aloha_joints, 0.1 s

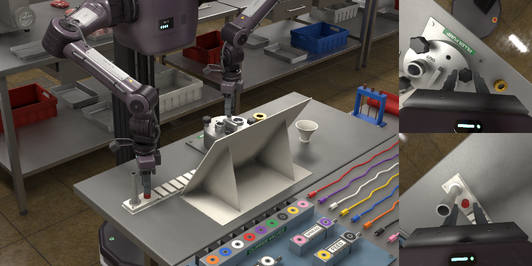R joints 95 61 -124 92 -59 1 60, 461 -376 58, 1 0 -100, -87 49 0, 35. L joints 107 26 -129 127 -56 -6 -144, 324 105 107, 0 0 -100, -53 85 0, 39. Torso joints 834. Base. Camera 1596 -1192 1013, -65 59 -49, 67 75 1
[1.860, 0.460, -2.243, 2.214, -0.981, -0.097, -2.519, 0.36, 1.655, 1.065, -2.170, 1.607, -1.036, 0.018, 1.053, 0.32, 0.834, 0.000, 0.000, 0.000]

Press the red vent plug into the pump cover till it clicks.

[1.809, 0.491, -2.186, 2.214, -1.043, -0.126, -2.050, 0.41, 1.607, 1.042, -2.171, 1.575, -0.992, 0.011, 1.048, 0.32, 0.834, 0.000, 0.000, 0.000]
